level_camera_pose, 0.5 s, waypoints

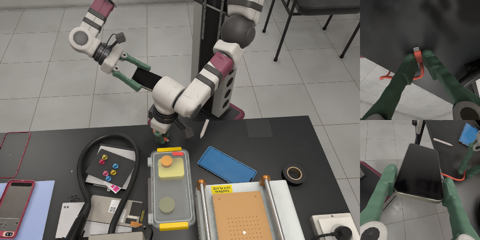R -124 661 682, 83 52 -22, -26 0 -97, 71. L -54 741 507, -12 99 6, -44 0 -90, 10. Camera 755, 0 79 61, 100 0 0
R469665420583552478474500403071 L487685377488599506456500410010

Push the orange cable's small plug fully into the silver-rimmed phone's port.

R469665420583551478474500403062 L487680377488599506453500411000
